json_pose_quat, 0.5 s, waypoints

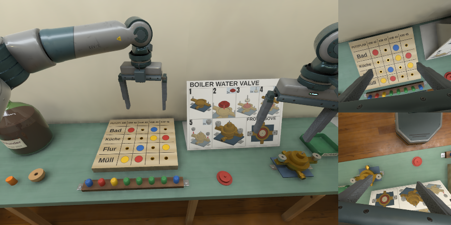R 490 -324 220, 0 0 -100, 22 98 0, 128. L 624 114 209, 0 0 -100, 0 -100 0, 128. Base. Camera 141 3 564, 78 4 -62, 4 -100 0
{"right": {"position": [0.490, -0.324, 0.220], "rotation": [0.002, -0.108, -0.994, -0.001], "gripper": 0.128}, "left": {"position": [0.624, 0.114, 0.209], "rotation": [0.001, -1.000, 0.000, 0.001], "gripper": 0.128}, "base": [0.000, 0.000, 0.000]}

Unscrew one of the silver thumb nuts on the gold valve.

{"right": {"position": [0.500, -0.381, 0.213], "rotation": [0.001, -0.650, -0.760, 0.001], "gripper": 0.109}, "left": {"rotation": [0.000, -1.000, 0.000, 0.001]}}
